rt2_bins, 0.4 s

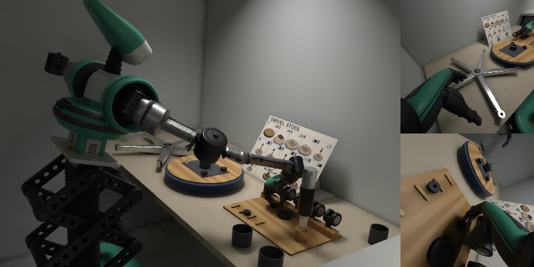R 608 -410 42, 30 6 -95, -17 99 1, 36, tips 14 21 124, 24 72 125, 7 73 126, -10 40 66, -21 39 59. L 371 524 229, -15 -46 -88, -96 29 0, 96, tips 15 12 123, 21 -106 124, 4 -106 125, -12 -107 122, -28 -104 102. Base. Camera -478 -1505 761, 52 80 -29, 84 -53 5

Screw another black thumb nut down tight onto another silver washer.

0 131 138 120 128 128 130 157 128 128 128 128 128 128 128 128 128 128 128 128 128 128 128 128 128 128 128 128 128 0 128 128 128 128 128 128 128 128 128 128 128 128 128 128 128 128 128 128
